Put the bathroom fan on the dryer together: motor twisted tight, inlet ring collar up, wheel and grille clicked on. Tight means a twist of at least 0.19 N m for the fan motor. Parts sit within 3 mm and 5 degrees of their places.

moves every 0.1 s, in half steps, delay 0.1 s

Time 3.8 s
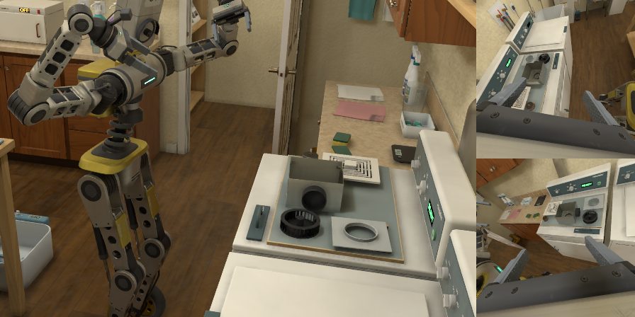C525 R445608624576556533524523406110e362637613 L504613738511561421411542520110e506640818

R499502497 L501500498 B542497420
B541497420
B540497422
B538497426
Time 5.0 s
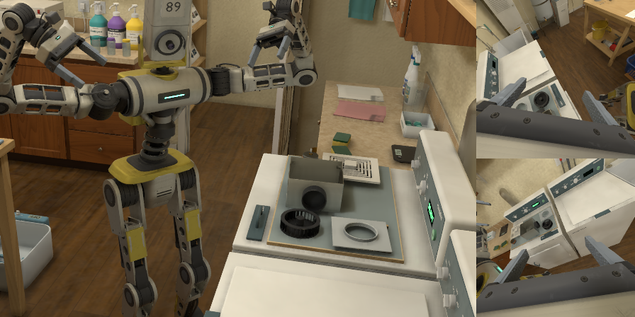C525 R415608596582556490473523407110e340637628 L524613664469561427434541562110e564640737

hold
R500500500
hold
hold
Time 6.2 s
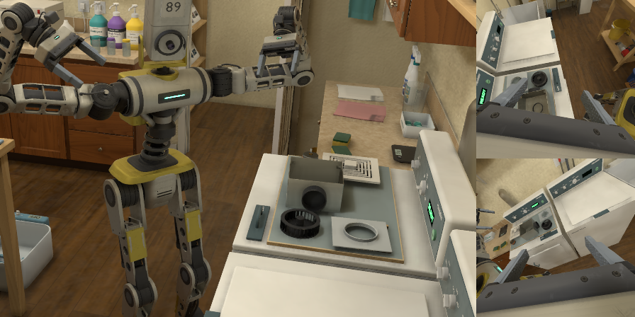C525 R415608596582556490473523407110e340637628 L538629678489571431410522537101e561646759

L560578566528446519497
L562578567526446519500
L561576569527446517497
L558576569527446517500
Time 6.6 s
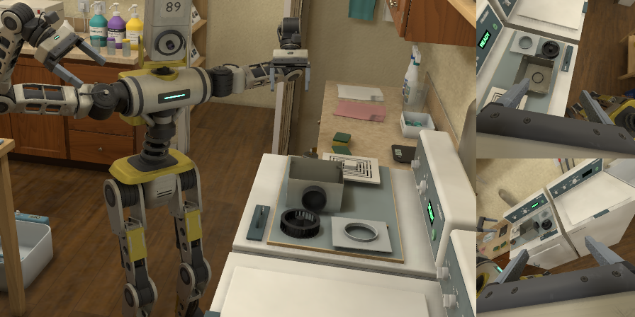C525 R415608596582556490473523407110e340637628 L550646692503583444400505501095e551647778

L558576569527446517497
L558576569527446517500e460496545
L558576569527446517497
L556574569527446517500
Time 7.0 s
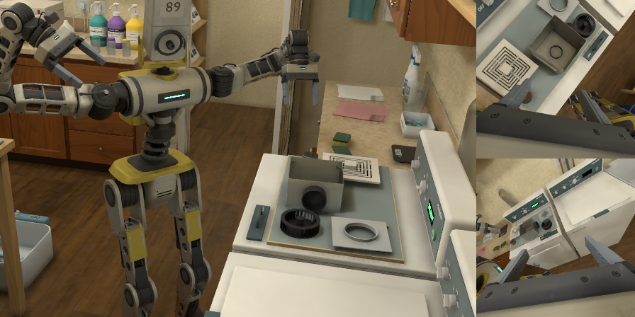C525 R415608596582556490473523407110e340637628 L563662707510593465408495462089e542646788

L556574570527446517497
L554574569527446517500
L552574568526446516500
L542576557524452515500
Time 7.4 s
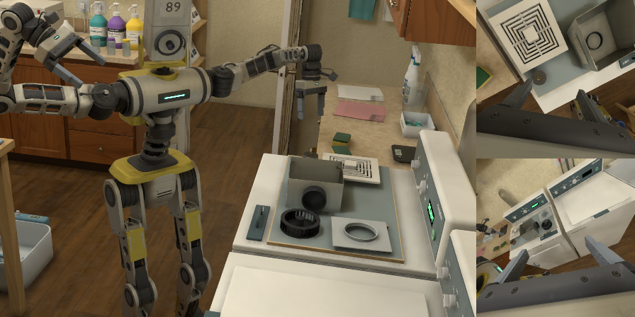C525 R415608596582556490473523407110e340637628 L574678722507599487431495428086e538643791

L531580544518462512500
L517586523513474509500
L506586510509482505497
L499566502505490503497
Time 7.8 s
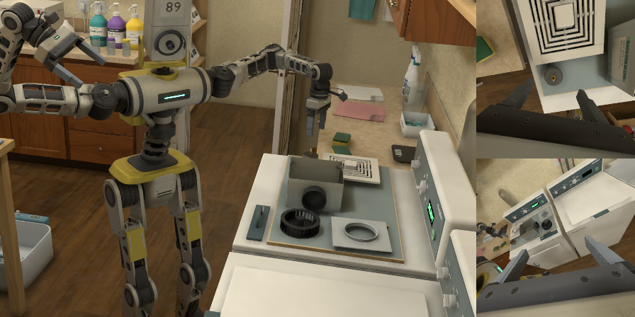C525 R415608596582556490473523407110e340637628 L579696728501600499449499414083e539641790

L498542499502494501500e507510495
L498518499e504510497
Le500504500
L500500500
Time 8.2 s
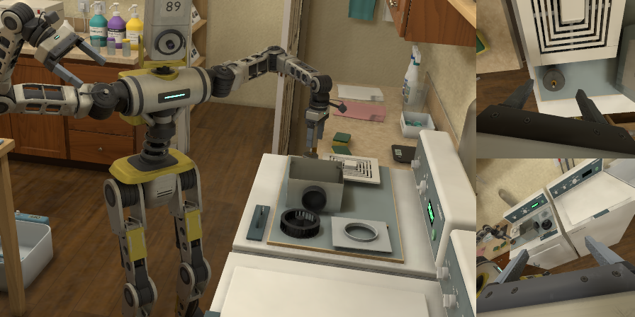C525 R415608596582556490473523407110e340637628 L578702729500600500451500413083e539643789

hold
hold
L497506501
L496514503502500501500
L494526506
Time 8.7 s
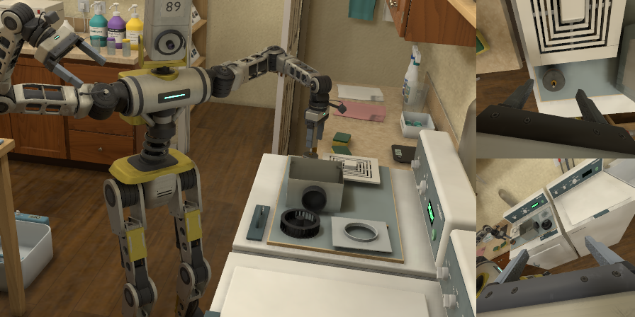C525 R415608596582556490473523407110e340637628 L578703729500600500451500413083e539643789

L493538505
L493546505
L493548505
L496540503
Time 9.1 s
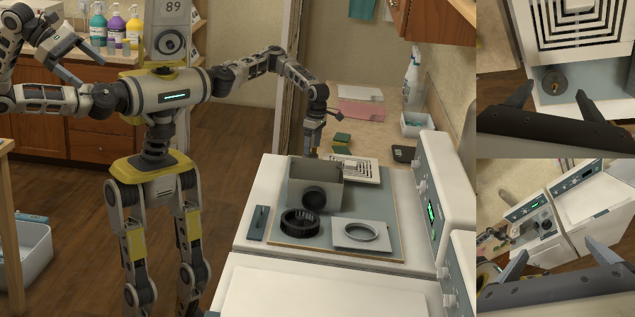C525 R415608596582556490472523407110e340637628 L576712730500600500451500413083e539642789

L499532502
L500524500
L500516500
L500508500
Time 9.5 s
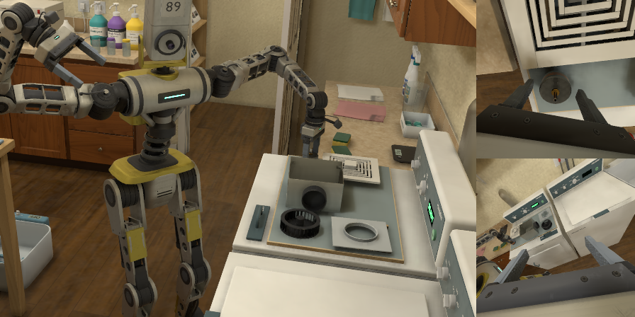C525 R415608596582556490472523407110e340637628 L576718730500600500451500413083e540642789

hold
hold
L500500500500500500467
hold
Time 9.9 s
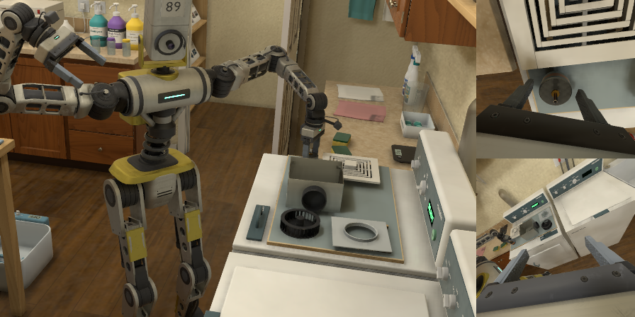C525 R415608596582556490472523407110e340637628 L576718730500600500451500413068e540642789

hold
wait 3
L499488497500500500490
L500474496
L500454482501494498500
